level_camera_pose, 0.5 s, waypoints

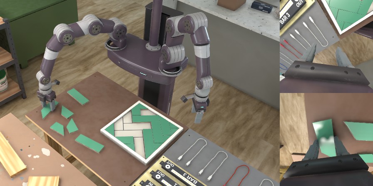R -462 1364 1383, 0 100 0, 91 0 -42, 51. L 356 1169 1164, 0 100 0, -8 0 100, 66. Base. Camera 1382, 4 66 75, 100 -6 0
R385841596500600500591500458051 L589792541500600500492500600066 B500500500

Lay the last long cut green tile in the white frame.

R387835595499600500590500457045
